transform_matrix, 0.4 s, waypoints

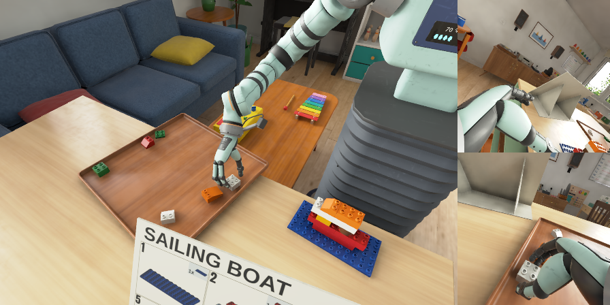R 383 -356 30, 11 43 -90, 97 -26 0, 41, tips 13 13 105, 18 66 105, 3 66 105. L 361 278 153, 10 -98 -16, -99 -11 5, 81, tips 13 10 103, 18 -89 104, 3 -89 105. Base. Camera 754 -138 549, -61 -38 -70, -53 85 0
right matrix: 0.231 0.967 0.110 0.383 0.867 -0.256 0.428 -0.356 0.442 -0.003 -0.897 0.030; gripper: 0.041; thumb: 0.013 0.013 0.105; index: 0.018 0.066 0.105; middle: 0.003 0.066 0.105
left matrix: 0.063 -0.993 0.102 0.361 -0.151 -0.110 -0.982 0.278 0.987 0.046 -0.156 0.153; gripper: 0.081; thumb: 0.013 0.010 0.103; index: 0.018 -0.089 0.104; middle: 0.003 -0.089 0.105
base: 0.000 0.000 0.000

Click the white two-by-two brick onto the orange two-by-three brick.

right matrix: 0.229 0.968 0.107 0.383 0.869 -0.253 0.426 -0.356 0.439 -0.005 -0.898 0.022; gripper: 0.013; thumb: 0.014 0.032 0.101; index: 0.018 0.052 0.103; middle: 0.003 0.056 0.104
left matrix: 0.062 -0.993 0.102 0.361 -0.151 -0.110 -0.982 0.279 0.987 0.045 -0.157 0.153
